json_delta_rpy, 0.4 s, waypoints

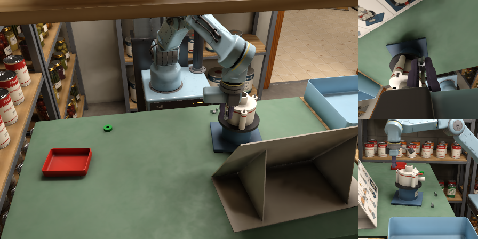R 672 104 163, 0 -1 -100, -14 -99 1, 13. Base. Camera 1390 -173 721, -78 14 -61, 17 98 1

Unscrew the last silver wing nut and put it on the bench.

{"arm": {"position": {"x": 29.1, "y": -98.7, "z": -95.2}, "rotation": {"roll": 0.1, "pitch": -0.3, "yaw": -24.1}, "grip": 0.00}, "base": {"forward": -0.1, "left": -0.1, "turn_left": 0.0}}
